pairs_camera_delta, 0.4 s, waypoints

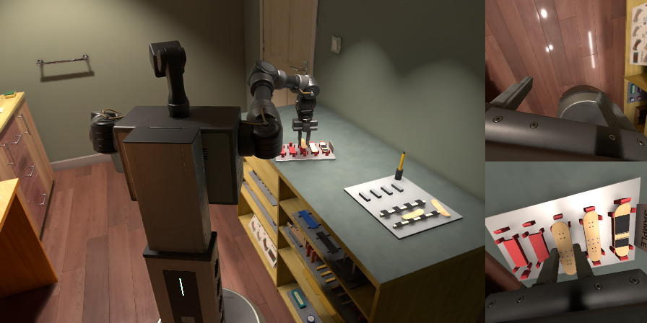R 292 -90 1588, 4 86 51, 100 -4 0, 25. L -426 56 1742, 4 86 51, 99 2 -11, 110. Camera 1650, -4 -86 -51

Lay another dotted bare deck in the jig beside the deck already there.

R: position x=+0 y=+18 z=+11 grip=-2 | L: position x=+0 y=+0 z=+0 rotation rx=+0.0 ry=-0.3 rz=-0.2
